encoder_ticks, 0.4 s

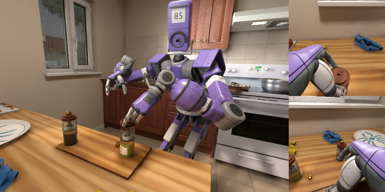R joints 88 44 -44 128 50 -87 85, 513 -77 224, 10 49 -87, 98 -19 0, 53, tips 15 0 124, 15 93 126, 7 43 74, -10 40 66. L joints 72 39 -37 118 27 -86 90, 584 137 157, 29 -46 -84, -84 -54 0, 34, tips 15 -13 124, 15 -78 125, 6 -45 63, -11 -43 56. Torso joints 372. Base. Camera 871 561 368, -64 -74 -21, -76 65 3
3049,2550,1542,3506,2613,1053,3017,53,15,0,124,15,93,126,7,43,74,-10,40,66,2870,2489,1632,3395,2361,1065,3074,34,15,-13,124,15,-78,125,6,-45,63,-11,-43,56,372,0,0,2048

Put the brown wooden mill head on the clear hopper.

3049,2550,1542,3506,2613,1053,3017,53,16,0,124,15,93,126,7,43,75,-10,40,66,2854,2490,1628,3391,2348,1082,3076,18,16,-28,122,16,-63,123,6,-45,63,-11,-43,56,372,0,0,2048
